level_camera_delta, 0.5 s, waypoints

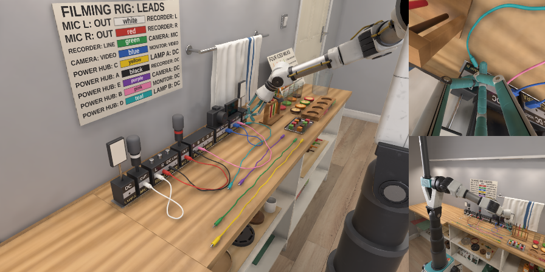R 212 552 1265, -41 86 30, -59 0 -80, 42, tips 0 18 188, -17 -23 185, 34 -5 183. Base. Camera 600, 0 46 89, 100 0 0

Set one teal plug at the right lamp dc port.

R499499500500500500458t500472510i521526514m467504515 B500501500
